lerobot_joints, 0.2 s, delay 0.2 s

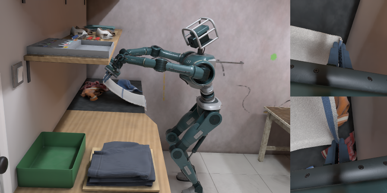R joints 103 11 -108 48 -94 57 -49, 736 -115 989, 60 1 -80, 80 1 60, 4. L joints 101 12 -103 48 81 -60 -49, 737 125 989, 60 1 -80, 80 0 60, 4. Torso joints 327. Base. Camera 549 2083 1516, -6 -95 -31, -100 4 6
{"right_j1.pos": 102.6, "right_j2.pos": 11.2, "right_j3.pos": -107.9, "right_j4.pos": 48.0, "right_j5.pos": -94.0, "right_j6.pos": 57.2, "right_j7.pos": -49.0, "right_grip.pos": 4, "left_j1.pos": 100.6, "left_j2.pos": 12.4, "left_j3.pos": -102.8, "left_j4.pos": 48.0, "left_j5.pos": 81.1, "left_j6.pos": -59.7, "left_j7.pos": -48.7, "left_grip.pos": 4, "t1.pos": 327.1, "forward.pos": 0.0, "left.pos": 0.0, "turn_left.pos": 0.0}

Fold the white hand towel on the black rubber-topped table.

{"right_j1.pos": 109.4, "right_j2.pos": 21.8, "right_j3.pos": -110.8, "right_j4.pos": 74.4, "right_j5.pos": -98.8, "right_j6.pos": 59.9, "right_j7.pos": -32.9, "right_grip.pos": 0, "left_j1.pos": 107.2, "left_j2.pos": 23.1, "left_j3.pos": -107.1, "left_j4.pos": 74.5, "left_j5.pos": 78.1, "left_j6.pos": -62.5, "left_j7.pos": -32.7, "left_grip.pos": 0, "t1.pos": 327.1, "forward.pos": 0.0, "left.pos": 0.0, "turn_left.pos": 0.0}
